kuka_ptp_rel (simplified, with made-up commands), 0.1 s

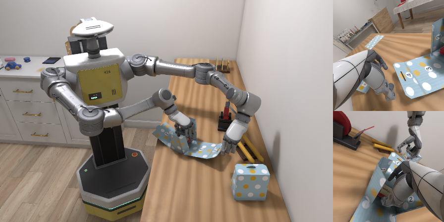R joints 86 3 -78 93 41 -79 82, 539 300 864, 6 3 -100, 86 50 7, 36, tips 13 15 134, 16 87 135, 7 47 80, -11 43 71. L joints 70 63 -55 66 114 -73 -43, 742 392 902, -7 -6 -100, -53 85 -2, 30, tips 14 -19 122, 17 -83 124, 7 -47 80, -11 -43 71. Torso joints 593. Base. Camera 1357 -180 1643, -76 35 -55, 43 90 -1

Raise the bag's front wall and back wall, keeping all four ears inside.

R: PTP_REL {A1 0.87, A2 0.26, A3 0.85, A4 0.29, A5 0.98, A6 -0.56, A7 -0.26}
R: GRIP(40.6)
R: SET_thumb({thumb_x 0.0, thumb_y -1.1, thumb_z 0.0})
R: SET_index({index_x 0.0, index_y 1.2, index_z 0.0})
L: PTP_REL {A1 -0.06, A2 -0.03, A3 -0.01, A4 -0.02, A5 -0.01, A6 0.06, A7 -0.05}
SET_torso({t1 0.8})
